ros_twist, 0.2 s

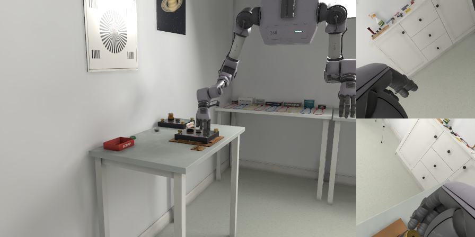R 330 -348 62, 0 -2 -100, 92 39 -1, 25, tips 15 27 125, 22 67 125, 5 66 125, -11 40 66, -27 38 59. L 309 280 215, 0 0 -100, -100 0 0, 96, tips 15 12 123, 26 -105 124, 5 -107 125, -16 -106 122, -40 -102 103. Base. Camera 1770 181 434, -88 -43 -19, -43 90 0

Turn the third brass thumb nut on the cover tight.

right_twist: {linear: {x: -0.004, y: 0.001, z: 0.004}, angular: {x: 0.01, y: 0.03, z: 2.07}}
right_gripper: {position: 0.025}
right_thumb: {thumb_x: 0.000, thumb_y: 0.000, thumb_z: 0.000}
right_index: {index_x: 0.000, index_y: 0.000, index_z: 0.000}
right_middle: {middle_x: 0.000, middle_y: 0.000, middle_z: 0.000}
right_ring: {ring_x: 0.000, ring_y: 0.000, ring_z: 0.000}
right_little: {little_x: 0.000, little_y: 0.000, little_z: 0.000}
left_twist: {linear: {x: 0.000, y: 0.000, z: 0.000}, angular: {x: 0.00, y: 0.00, z: 0.00}}
left_gripper: {position: 0.096}
left_thumb: {thumb_x: 0.000, thumb_y: 0.000, thumb_z: 0.000}
left_index: {index_x: 0.000, index_y: 0.000, index_z: 0.000}
left_middle: {middle_x: 0.000, middle_y: 0.000, middle_z: 0.000}
left_ring: {ring_x: 0.000, ring_y: 0.000, ring_z: 0.000}
left_little: {little_x: 0.000, little_y: 0.000, little_z: 0.000}
cmd_vel: {linear: {x: 0.000, y: 0.000}, angular: {z: 0.00}}
